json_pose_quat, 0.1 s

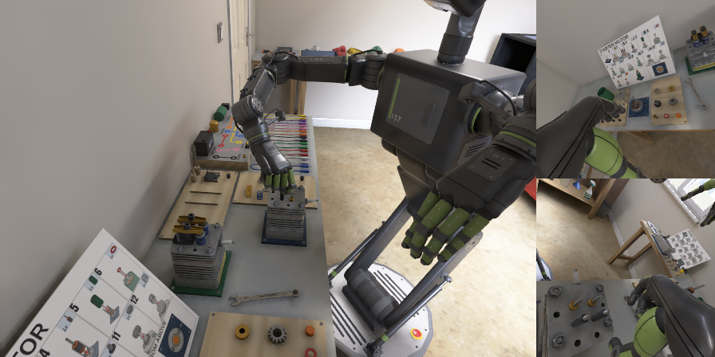R 468 -52 163, 5 8 -100, -29 96 6, 34, tips 16 9 119, 17 72 108, 6 44 74, -10 40 66, -21 39 60. L 405 345 339, 0 0 -100, -100 0 0, 96, tips 15 12 123, 21 -106 124, 4 -106 125, -13 -107 122, -28 -104 102. Base. Camera 780 530 652, -36 -74 -56, -90 43 2
{"right": {"position": [0.468, -0.052, 0.163], "rotation": [0.033, -0.143, 0.988, 0.037], "gripper": 0.034, "thumb": [0.016, 0.009, 0.119], "index": [0.017, 0.072, 0.108], "middle": [0.006, 0.044, 0.074], "ring": [-0.010, 0.040, 0.066], "little": [-0.021, 0.039, 0.060]}, "left": {"position": [0.405, 0.345, 0.339], "rotation": [0.002, 0.707, -0.707, 0.000], "gripper": 0.096, "thumb": [0.015, 0.012, 0.123], "index": [0.021, -0.106, 0.124], "middle": [0.004, -0.106, 0.125], "ring": [-0.013, -0.107, 0.122], "little": [-0.028, -0.104, 0.102]}, "base": [0.000, 0.000, 0.000]}

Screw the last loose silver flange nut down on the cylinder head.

{"right": {"position": [0.469, -0.051, 0.153], "rotation": [0.064, -0.268, 0.960, 0.041], "gripper": 0.023, "thumb": [0.017, 0.019, 0.106], "index": [0.018, 0.067, 0.108]}}
